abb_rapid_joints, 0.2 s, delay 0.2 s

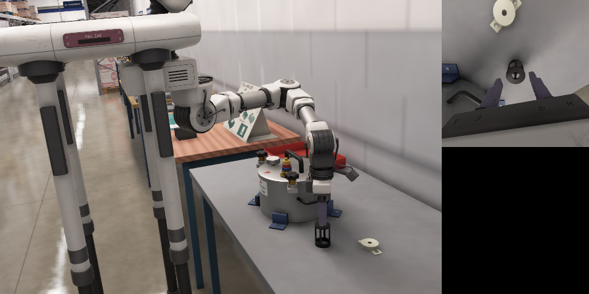R joints -20 92 103 126 96 79 105, 527 -256 94, 0 0 -100, -51 -86 0, 56. Torso joints 689. Base. Camera -26 -1242 660, 25 92 -29, 95 -29 -9
MoveAbsJ [-20.0,92.0,102.9,125.6,96.0,78.6,104.8], vmax, fine, tool0;
g_MoveTo 56.3;
Set_torso [688.8];
Set_base [0.0,0.0,0.0];

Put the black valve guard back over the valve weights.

MoveAbsJ [-19.9,91.4,104.0,125.4,97.0,78.1,104.7], vmax, fine, tool0;
g_MoveTo 56.8;
Set_base [-0.1,0.0,0.0];
